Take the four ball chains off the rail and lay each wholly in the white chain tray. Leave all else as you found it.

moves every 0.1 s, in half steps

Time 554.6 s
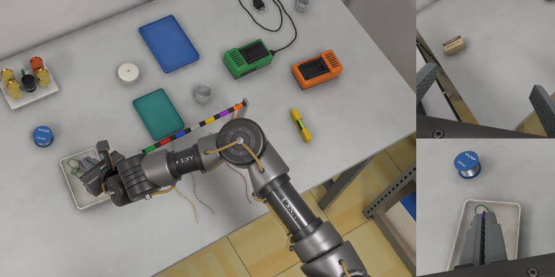C564 R456860401448566555572500569002e545785384 L393829277494552585588543480110e438799169

R509562487496500496500
R507552490496500496500e493528496
R505538491e494516495
R503520494
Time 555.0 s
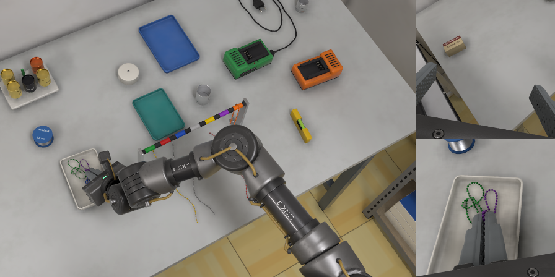C564 R458872399450568553572500569002e543791383 L393829277494552585588543480110e438799169

R503510497
hold
hold
hold
R500498500500500500518
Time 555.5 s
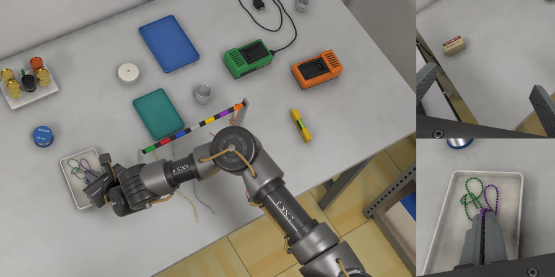C564 R458873398450569553572500569002e543792383 L393829277494552585588543480110e438799169

hold
hold
hold
hold
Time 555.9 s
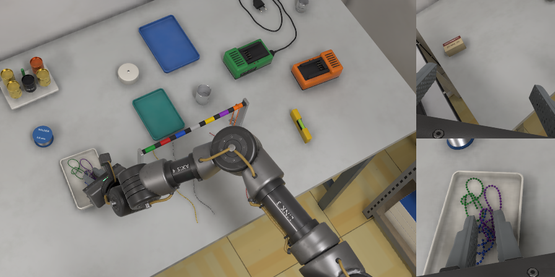C564 R458873398450569553572500569020e543792383 L393829277494552585588543480110e438799169

hold
R507498495
R514496488499500499500
R523484478
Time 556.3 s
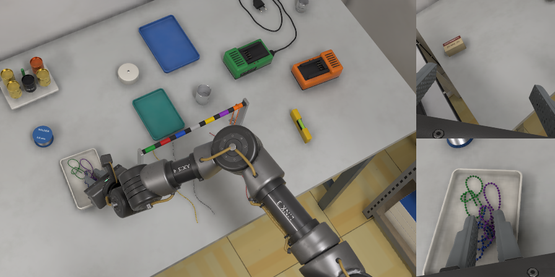C564 R459872397450569552572500569020e544792383 L393829277494552585588543480110e438799169

R530470470
R535454470
R541440472
R556440477500502500500
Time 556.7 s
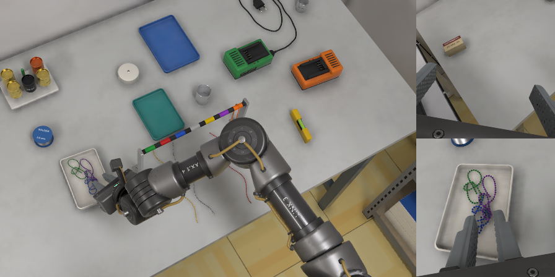C564 R466863391450569552572500569020e547785385 L393829277494552585588543480110e438799169

R570450482501504501500
R584466490501506501500
R595478497501508501500e529444504
R601480511503508500500e533436503
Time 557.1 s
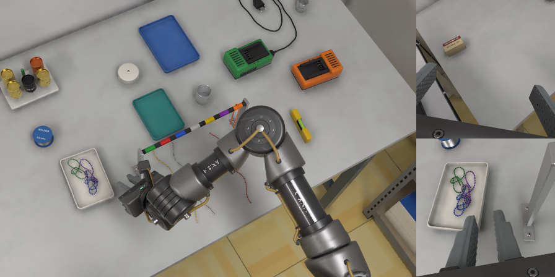C564 R484855388450568554574501567020e554775387 L393829277494552585588543480110e438799169

R602480525503508500500e547452510
R600480542503510503500e571468523
R596482555503510503500
R594480561503510500500
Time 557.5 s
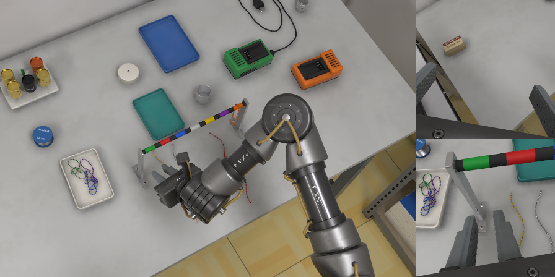C564 R505851395453565559579500562020e569767392 L393829277494552585588543480110e438799169

R594480561503508500500
R594478561504508501500
R591478561503510503500
R592478562503510503500
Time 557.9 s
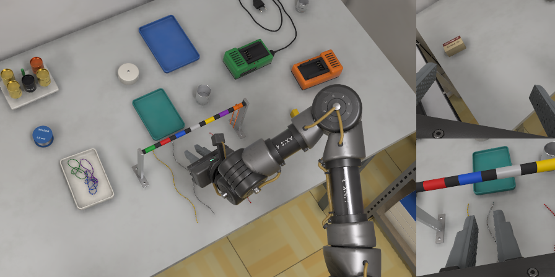C564 R525846408456564564582500557020e595767397 L393829277494552585588543480110e438799169

R592480562503508503500
R591480561503508503500
R589480559503508503500
R576482550503508503500
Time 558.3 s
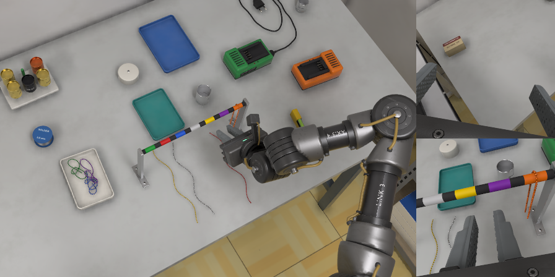C564 R544842421459561568586500551020e627774394 L394829277494552585588543480110e438799169

R563486541504506501500
R542490528503504500500
R525494517501502501500
R512496508
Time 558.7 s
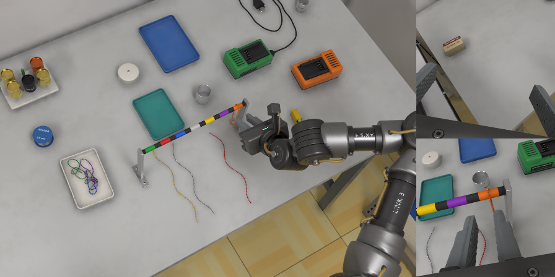C564 R554839428461560570587500549020e641778389 L393829277494552585588543480110e438799169

hold
hold
hold
R496506507
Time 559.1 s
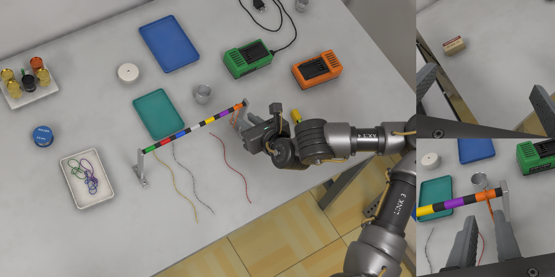C564 R555839428461560570587500549020e642778389 L393829277494552585588543480110e438799169

R494512513
R488522522500502500500
R483530528e483514509
R483530528e486516509
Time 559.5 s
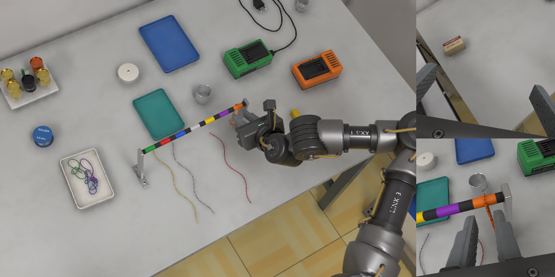C564 R552845433462560570588500548020e640781390 L393829277494552585588543480110e438799169

R486526525
R492514515
hold
hold
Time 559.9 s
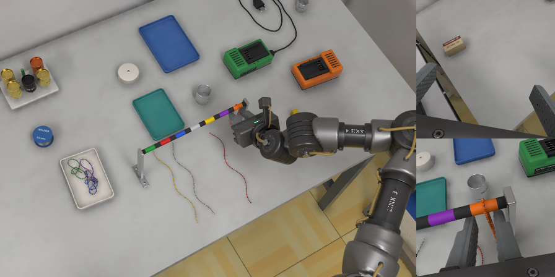C564 R551847436462560570588500548020e638784392 L393829277494552585588543480110e438799169

R501500499500500500480
R500500500
hold
hold
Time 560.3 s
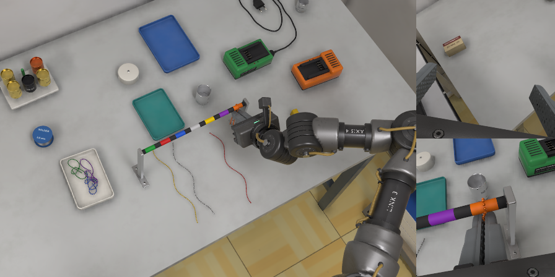C564 R551847436462560570588500548001e638784392 L393829277494552585588543480110e438799169

hold
hold
R503498494
R508494488
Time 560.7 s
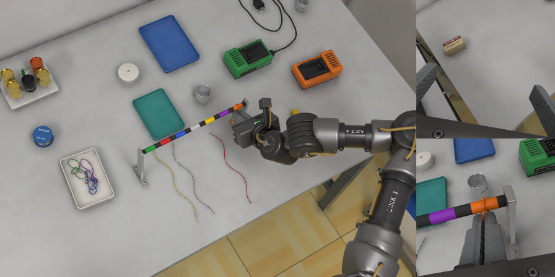C564 R551847435462560570588500548001e638784391 L393829277494552585588543480110e438799169

R513486480
R516478474
R512460478
R504438490
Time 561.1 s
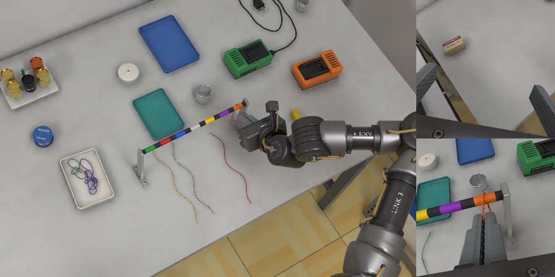C564 R554840431461559571588500548001e641780390 L394829277494552585588543480110e438799169

R495424509500500500500
R484418523
R476428535e481452497
R470442543500498500500
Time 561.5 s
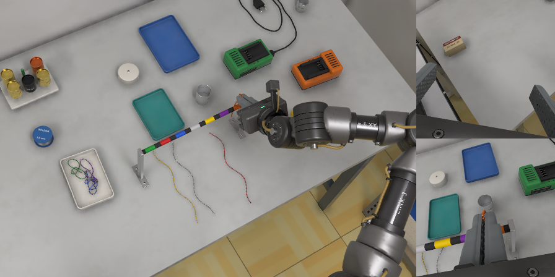C564 R550824436461560570588500548001e638770389 L393829277494552585588543480110e438799169

R457456539500496500500
R446464530500496500500
R437476510500496500500
R429488489501494501500
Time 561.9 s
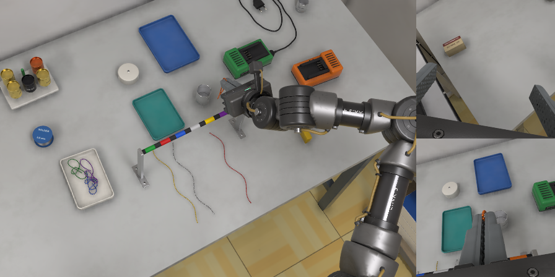C564 R538818441459560569586500551001e629765391 L393829277494552585588543480110e438799169

R419502467501494501500
R414510452500492500500e416480513
R409516442500492500500e404480510
R408518438501492501500e401486508
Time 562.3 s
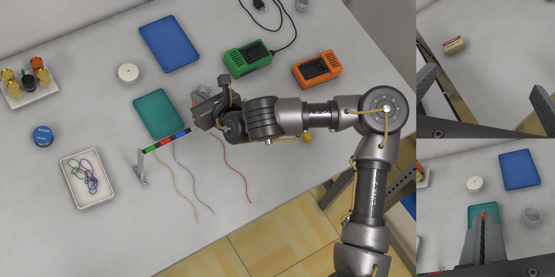C564 R519820430455559567583500556001e611762394 L393829277494553585588543480110e438799169

R408520435500492500500
R409520437500492500500
R409520437500492500500
R406520437500492500500
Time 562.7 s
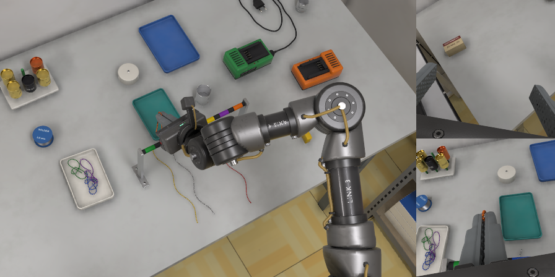C564 R499825417451559564580500561001e589761394 L393829277494552585588543480110e438799169

R406520437500492500500e393500478
R406520434501492501500e395502473
R408518435501492501500e399508468
R411518438500492500500e406512466
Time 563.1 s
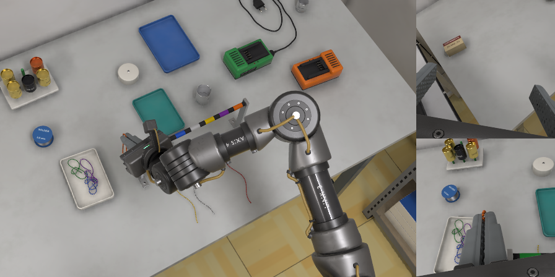C564 R478829403447559561576500565001e566762389 L393829277494552585588543480110e438799169

R416518443500492500500
R425516448501494501500
R440514456501494501500
R454510467
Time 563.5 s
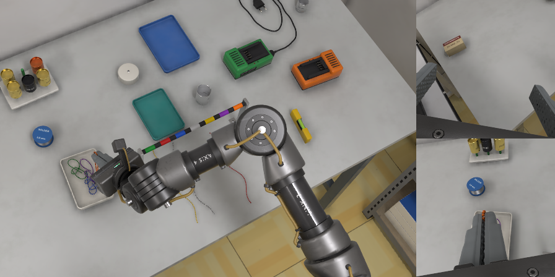C564 R463832393445558559573500568001e550765382 L393829277494552585588543480110e438799169

R471506479499496501500
R481502488
hold
R499500499
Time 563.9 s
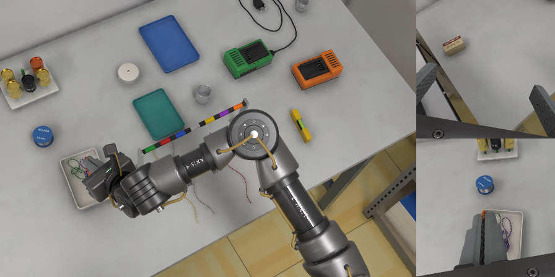C564 R460833391444558558572501569001e546766380 L393829277494552585588543480110e438799169

hold
hold
hold
R499506501
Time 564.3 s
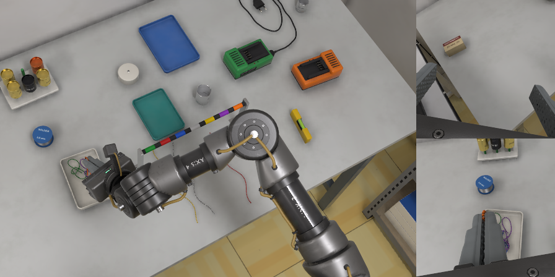C564 R460833391444558558572501569001e546766380 L393829277494552585588543480110e438799169

R495512506500500497500
R489522509
R484534512497500497500
R479544514496500496500
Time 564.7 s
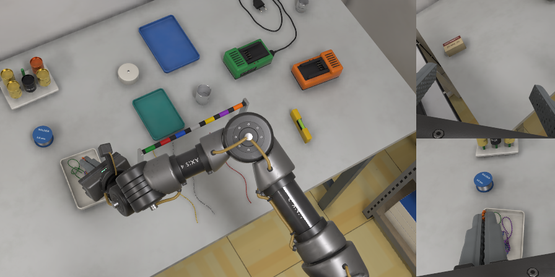C564 R457839393445561558572500569001e545770380 L393829277494552585588543480110e438799169

R479552514496500496500
R482562511496500496500
R489574506496500496500e481542497
R497578497496500496500e484544497
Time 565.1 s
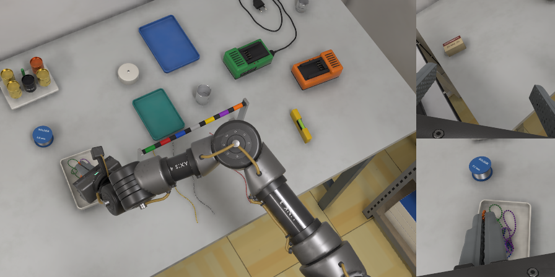C564 R453853395447564556572500569001e541779380 L393829277494552585588543480110e438799169

R504578490494500495500
R506574487494500495500
R509570487496500496500
R509558487497500497500
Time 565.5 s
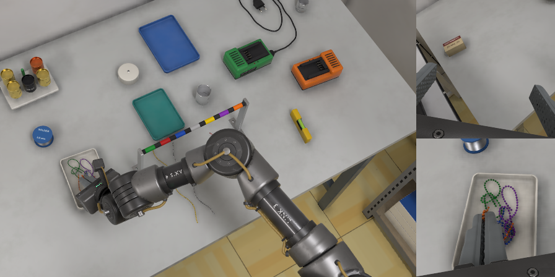C564 R455869392450568553573500569001e539789380 L393829277494552585588543480110e438799169

R507542490497500497500
R504522496
hold
hold
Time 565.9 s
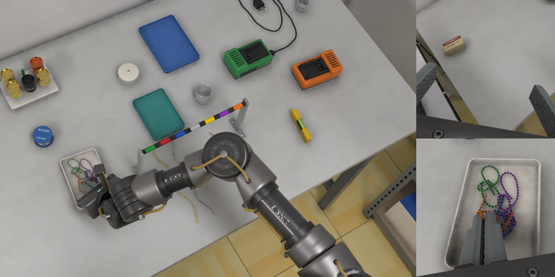C564 R456873391450569553573500569001e539793379 L393829277494552585588543480110e438799169

hold
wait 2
R500500500500500500518
hold
hold
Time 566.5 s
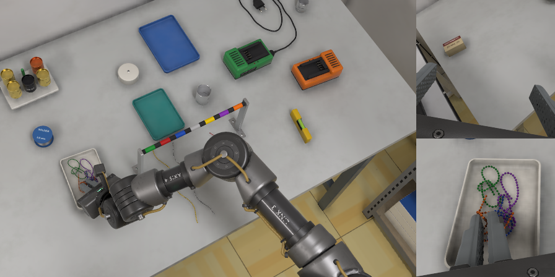C564 R455873391450569553573500569014e539793379 L393829277494552585588543480110e438799169

hold
hold
hold
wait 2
R501498499
